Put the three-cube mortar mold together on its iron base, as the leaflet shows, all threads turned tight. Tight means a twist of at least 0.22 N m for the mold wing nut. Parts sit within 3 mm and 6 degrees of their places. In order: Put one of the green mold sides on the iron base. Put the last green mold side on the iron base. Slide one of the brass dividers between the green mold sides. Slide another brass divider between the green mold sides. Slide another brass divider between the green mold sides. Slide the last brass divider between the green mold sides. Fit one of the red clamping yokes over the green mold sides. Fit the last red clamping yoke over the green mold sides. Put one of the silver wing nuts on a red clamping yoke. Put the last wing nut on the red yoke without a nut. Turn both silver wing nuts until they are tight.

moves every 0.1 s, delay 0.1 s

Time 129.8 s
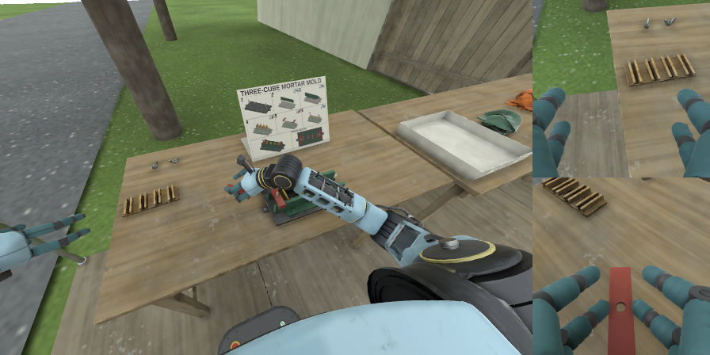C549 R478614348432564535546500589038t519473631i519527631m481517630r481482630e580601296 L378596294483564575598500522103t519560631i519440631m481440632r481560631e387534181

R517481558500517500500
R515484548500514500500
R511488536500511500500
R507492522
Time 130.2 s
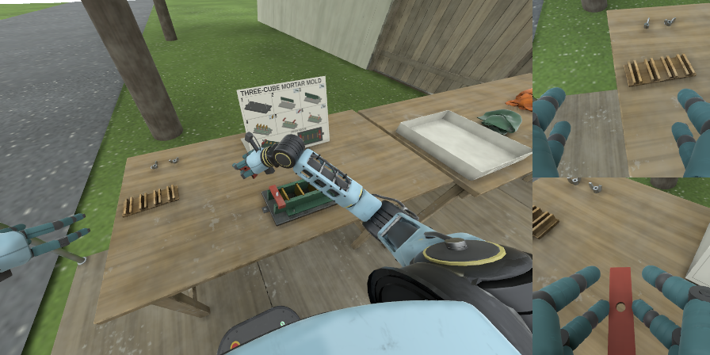C549 R483608366439564545560500580038t519473631i519527631m481517630r481482630e576598301 L378596294483564575598500522103t519560631i519440631m481440632r481560631e387534181

R504496511
hold
hold
hold
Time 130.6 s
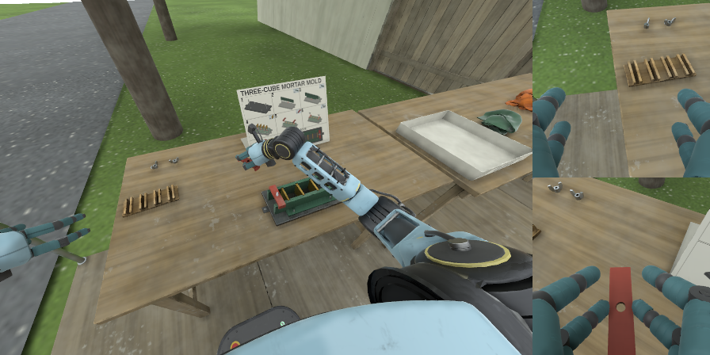C549 R484607370441565548563500578038t519473631i519527631m481517630r481482630e575598302 L378596294483564575598500522103t519560631i519440631m481440632r481560631e387534181

hold
B500500497
B500499486
B500499471
B500499456
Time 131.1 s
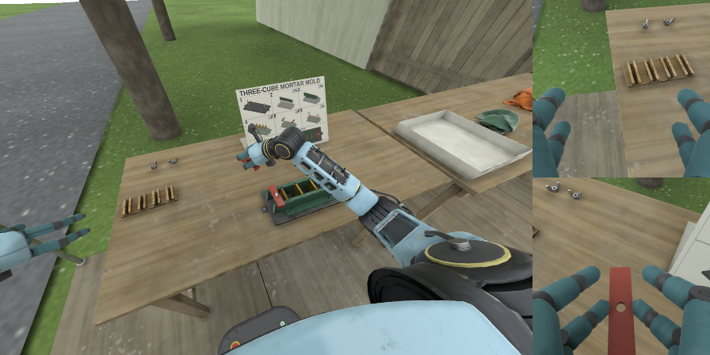C549 R485607370441565548563500578038t519473631i519527631m481517630r481482630e577598301 L379596294483564575598500522103t519560631i519440631m481440632r481560631e387534183

B500499443
B500498433
B500498427
B501498424
